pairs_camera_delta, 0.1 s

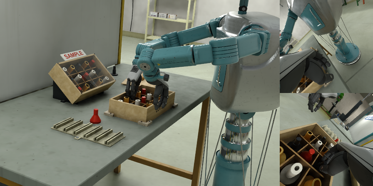R -33 9 1828, -10 95 29, -46 21 -86, 13, tips 15 32 125, 24 60 125, 6 60 125. L 77 50 1571, -8 96 26, -49 19 -85, 24, tips 15 -27 124, 24 -66 125, 6 -66 125. Base. Camera 628, 8 -95 -30

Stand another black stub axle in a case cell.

R: position x=+0 y=-5 z=-2 grip=+1 thumb thumb_x=+0 thumb_y=-1 thumb_z=+0 index index_x=+0 index_y=+1 index_z=+0 middle middle_x=+0 middle_y=+1 middle_z=+0 | L: position x=+0 y=+0 z=+0 grip=+1 thumb thumb_x=+0 thumb_y=-1 thumb_z=+0 index index_x=+0 index_y=+1 index_z=+0 middle middle_x=+0 middle_y=+0 middle_z=+0 | base forward=+0 left=+0 turn_left=+0.0
